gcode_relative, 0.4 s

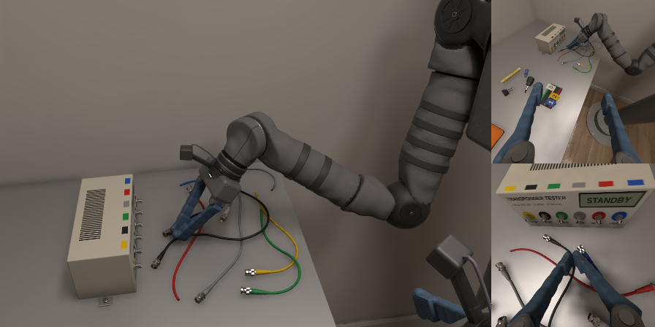R 582 -384 20, 64 -6 -77, -9 -100 0, 1. L 527 116 265, 2 -78 -62, -100 1 -5, 124. Camera 809 368 726, -37 -73 -57, -89 46 -1

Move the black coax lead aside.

T1 G91 G1 X-0.6 Y-0.3 Z0.0 A0.0 B0.0 C0.0 S0.3
